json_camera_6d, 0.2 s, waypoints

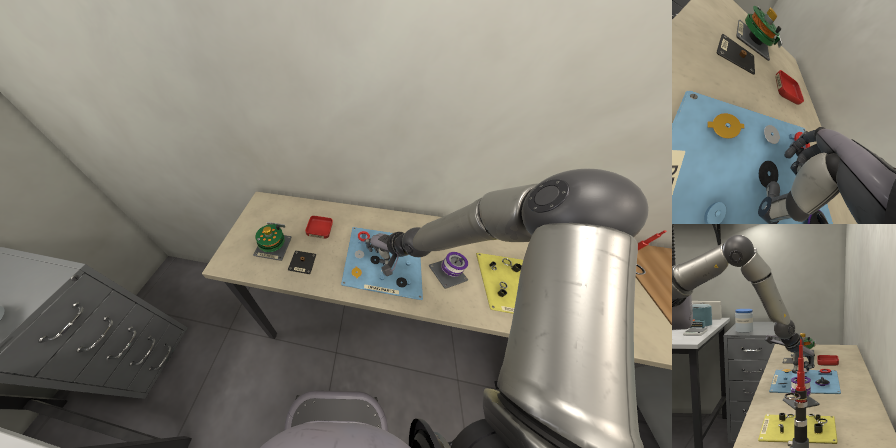R 125 103 703, 0 65 76, -57 -62 54, 23, tips 13 15 91, 13 63 92, 5 37 62, -9 33 56. Base. Camera 621, 0 -66 -75
{"arm": {"position": [0.125, 0.103, 0.703], "rotation": [-0.822, 0.430, -0.373, -0.570, -0.621, 0.538], "gripper": 0.023, "thumb": [0.013, 0.015, 0.091], "index": [0.013, 0.063, 0.092], "middle": [0.005, 0.037, 0.062], "ring": [-0.009, 0.033, 0.056]}, "base": [0.000, 0.000, 0.000]}

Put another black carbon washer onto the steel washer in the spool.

{"arm": {"position": [0.125, 0.104, 0.704], "rotation": [-0.821, 0.433, -0.373, -0.571, -0.621, 0.537], "gripper": 0.023, "thumb": [0.013, 0.015, 0.091], "index": [0.013, 0.063, 0.092], "middle": [0.005, 0.037, 0.062], "ring": [-0.009, 0.033, 0.055]}, "base": [0.000, 0.000, 0.000]}
